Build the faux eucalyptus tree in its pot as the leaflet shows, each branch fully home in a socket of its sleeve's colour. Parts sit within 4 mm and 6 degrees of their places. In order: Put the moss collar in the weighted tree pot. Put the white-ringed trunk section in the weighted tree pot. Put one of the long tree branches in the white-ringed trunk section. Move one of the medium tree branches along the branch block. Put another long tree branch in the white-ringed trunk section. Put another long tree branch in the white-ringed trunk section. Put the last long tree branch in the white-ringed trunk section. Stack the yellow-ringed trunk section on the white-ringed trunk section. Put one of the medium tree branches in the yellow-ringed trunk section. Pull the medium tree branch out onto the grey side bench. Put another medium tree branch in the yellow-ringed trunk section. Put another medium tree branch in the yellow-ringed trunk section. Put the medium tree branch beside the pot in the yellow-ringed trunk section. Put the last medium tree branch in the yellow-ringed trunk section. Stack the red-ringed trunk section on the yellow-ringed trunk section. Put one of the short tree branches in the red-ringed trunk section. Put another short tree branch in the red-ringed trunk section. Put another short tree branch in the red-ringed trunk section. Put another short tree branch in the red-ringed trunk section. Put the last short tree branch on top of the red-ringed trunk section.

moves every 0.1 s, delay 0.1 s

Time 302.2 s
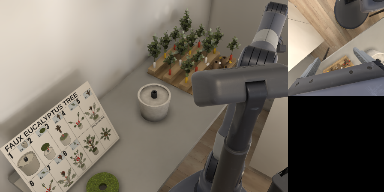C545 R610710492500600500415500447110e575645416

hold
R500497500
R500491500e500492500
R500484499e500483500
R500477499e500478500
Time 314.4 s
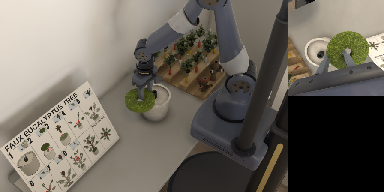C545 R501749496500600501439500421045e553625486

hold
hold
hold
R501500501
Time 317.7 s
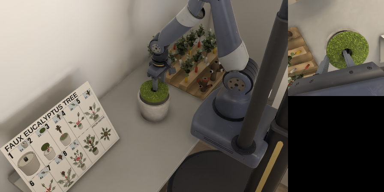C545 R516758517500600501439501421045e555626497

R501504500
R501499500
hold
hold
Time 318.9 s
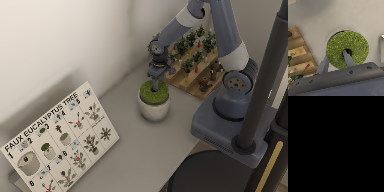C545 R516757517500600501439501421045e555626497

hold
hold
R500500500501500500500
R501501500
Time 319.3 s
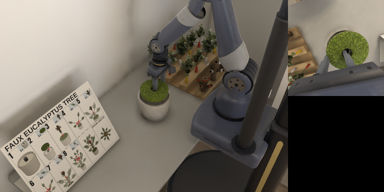C545 R516757517500600501439501421045e555626497

R501503500
R501504500
R501503500
R501503500
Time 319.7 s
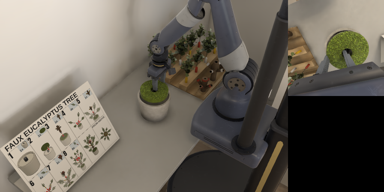C545 R516758517500600502439502421045e554627497

R501504500
R501500500
hold
hold
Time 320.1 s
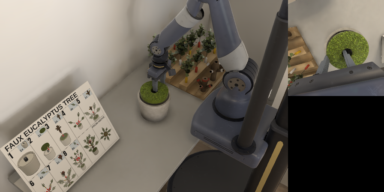C545 R516759517500600502439502421045e554627497

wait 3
R500499500
hold
R500498501
hold
R501500501
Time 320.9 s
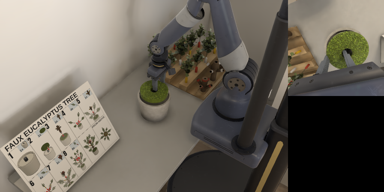C545 R516758517500600502439501421045e554627497

R501502501
R501503500
R500503500
R500503500
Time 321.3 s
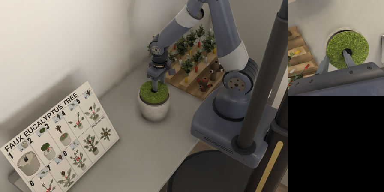C545 R516759517500600502439502421045e553627498

R501502500
R501502500
R501503500
R501503500
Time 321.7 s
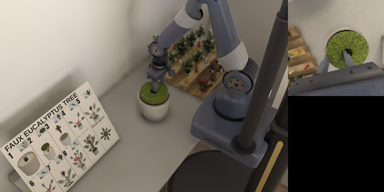C545 R516761517500600502439501421045e552628498

R501503500
R501499500
hold
hold
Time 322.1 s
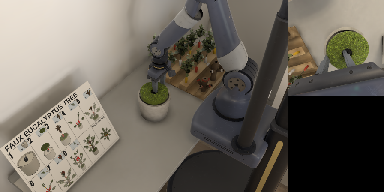C545 R516761517500600502439501421045e552628498

hold
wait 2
R500500501500500500510
R500500501500500500507
hold
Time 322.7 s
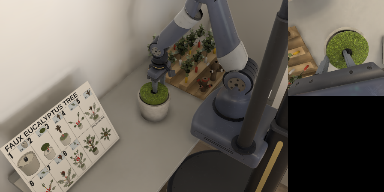C545 R516761518500600502439502420052e552628499

hold
R501499500
R502494501
R506488503500502500494
R521486511500506500500
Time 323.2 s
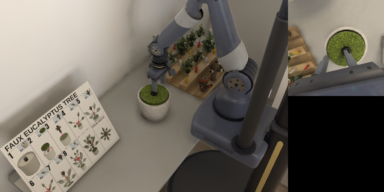C545 R516759518500600502439502421048e553628498

R537487519500509500500
R551490522499513500500
R559493522499516500500
R562495522500517500500
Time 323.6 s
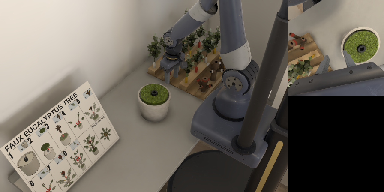C545 R534754525500600500427500432046e564623499

R559496523500518500500
R555496527500519499500
R551496531500519499500
R548497536500518499500
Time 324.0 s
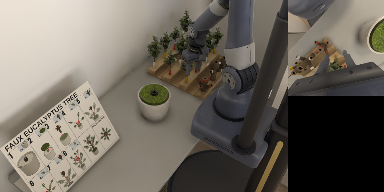C545 R561752538499600500410499457046e580620501

R547497540501518499500
R544497538501516499500
R541496534500514499500
R532497524500510499500
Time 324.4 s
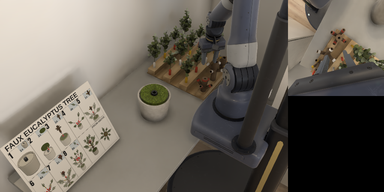C545 R580751553499600500402499480046e587622508

R523499516501507499500
R513500508
R506499504500501499500
hold
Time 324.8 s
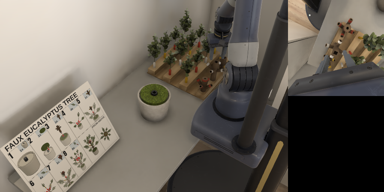C545 R586751557500600500401500486046e589622510

hold
hold
R500500500
hold
R500501500
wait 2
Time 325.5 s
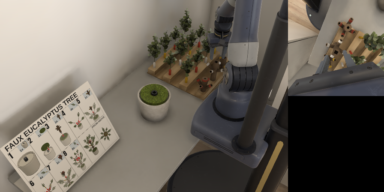C545 R586751558500600500401500486046e589623510

hold
R500504500
R500510500
R500517500
R500521500501500501500
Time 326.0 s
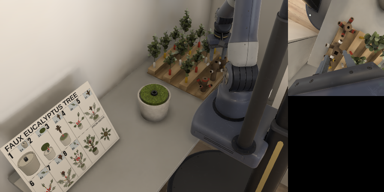C545 R586754558500600500401500486046e589624514

R500522500
R500518501
R500512501
R500506500500500500460
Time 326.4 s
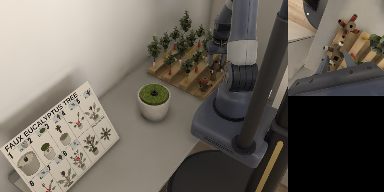C545 R586762558500600500401500486046e589628522

R500501499500500500460
R500500500500500500460
R500500500500500500465
hold
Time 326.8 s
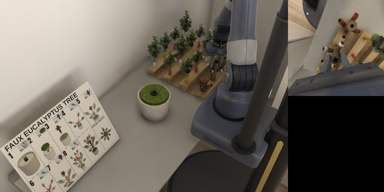C545 R586763558500600500401500486027e589628522

hold
R500499499
R500496500
R500490500
R500481500
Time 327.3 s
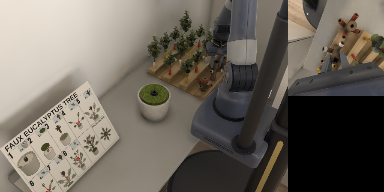C545 R586762558500600500401500486026e589627520

R498474499500498500500
R486469493500493500500
R472466486500487500500
R460464476500481500500
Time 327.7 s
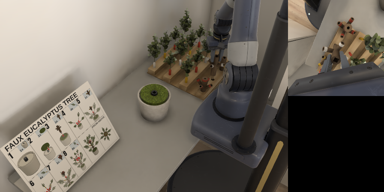C545 R582751556500600500402500479026e587621506

R455464469500477500500
R453466463500475500500
R455470462499474501500
R455475464499472501500
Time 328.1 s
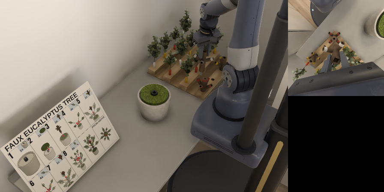C545 R563736543501600501415501447026e587617485

R454479466499471501500
R451485469499471501500
R447489471499471501500
R442495472499471500500
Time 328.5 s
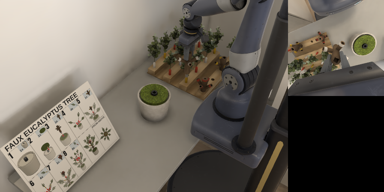C545 R545728530500600501440501420026e589617480

R440500473500473500500
R444503473500476501500
R451505473499479501500
R465505478499484501500
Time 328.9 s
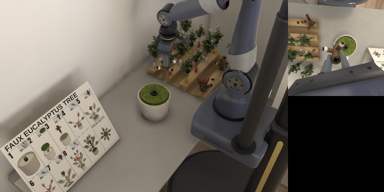C545 R520727518500600501476501403026e580618485

R477504484499489501500
R488502491
R494501496500498500500
R498500499500499500500
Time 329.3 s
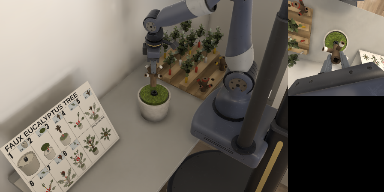C545 R509729511500600500493500400026e572619486

hold
R501499500
hold
hold
hold
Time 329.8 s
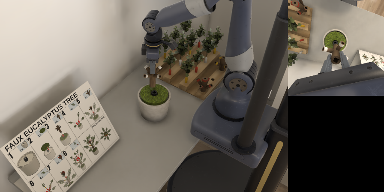C545 R509729510500600500494500400026e572619486

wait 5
R501500500
R503502500
R505503501
R506503501
R505502500
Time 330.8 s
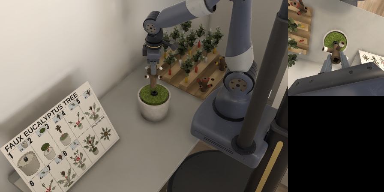C545 R510730510500600500494500400026e572619486

R504502500
R503503500
R502504500
R501504501
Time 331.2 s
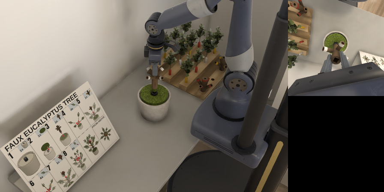C545 R511732510500600501494500400026e572619486

R500503501
R500502501
R500503500
R500503500
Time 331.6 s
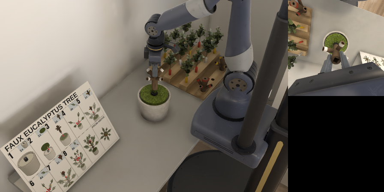C545 R511733511500600500494500400026e571620487

R500504500
R501505500
R501505500
R501505500
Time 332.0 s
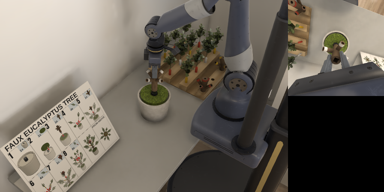C545 R511735510499600501494501400026e569620487

R501505500
R501505500
R501505500
R501505500
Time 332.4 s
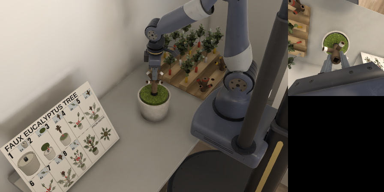C545 R511738510499600501494501400026e567620488

R501504500
R501503500
R501503500
R501504500
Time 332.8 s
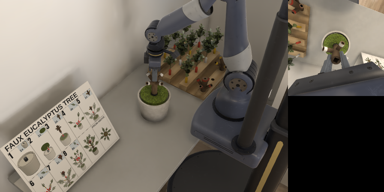C545 R511739510499600501494501400026e566621488

R501499500
hold
hold
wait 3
R501500500500500500521
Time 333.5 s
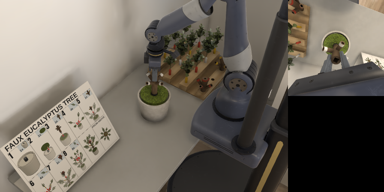C545 R511739510499600501494501400026e567621488

hold
hold
hold
hold
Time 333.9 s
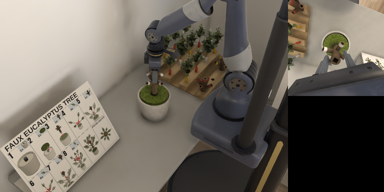C545 R511739510499600501494501400047e566621488

R500495500
R500489500500500500483
R501477500
R501464501
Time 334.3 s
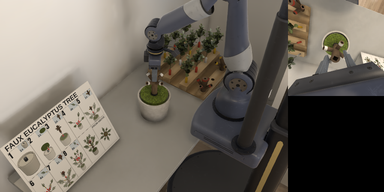C545 R511736510500600501494501400042e568620488

R500468509502507498500
R500488521506519493500
R499508532511529490500
R499521539514534490500
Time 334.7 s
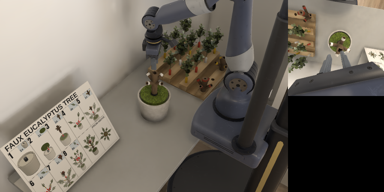C545 R511727516506600506476508403030e572619486

R499526542517536491500
R500528543520536493500
R500529543523535495500
R500529543525534497500
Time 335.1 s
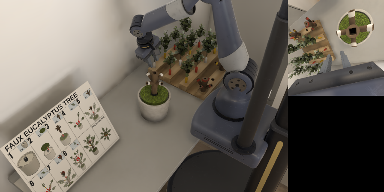C545 R510738534527594523433535434030e555626494

R500530543527532499500
R500531542529530502500
R500532541531529505500
R500532540532526507500
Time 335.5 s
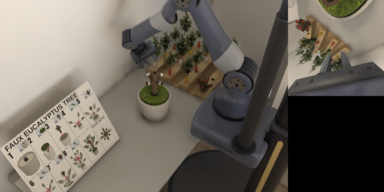C545 R510753555544578544413550498030e533643506

R500533538533523509500
R500535537533521512500
R500533533531517514500
R500530527528513514500
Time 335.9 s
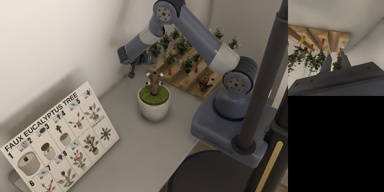C545 R510766569551562560414530541030e523657513

R500524520522509512500
R500517514515506509500
R500510508509503506500
R501505503505501503500
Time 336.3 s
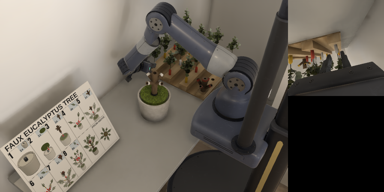C545 R509775577550551570418502558030e516672518

hold
R501500500
hold
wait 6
R503500502
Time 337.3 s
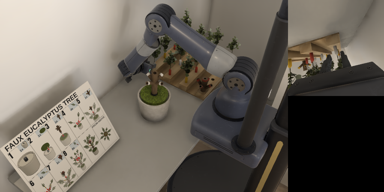C545 R509776578550550571418500558030e516672518

R505502505
R508506510
R510508513
R510507513
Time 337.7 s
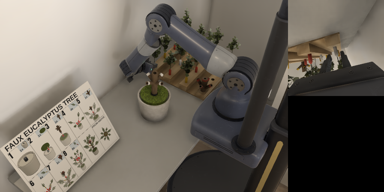C545 R512778581550550571418500558030e517674521

R508506510
R505504506
R503501503500499500470
R502500501
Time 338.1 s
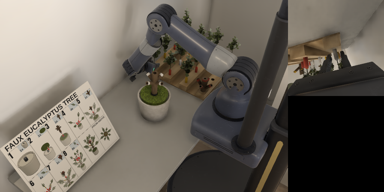C545 R514780585550550571418500558030e518676523

hold
hold
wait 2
R501498500
R501495500
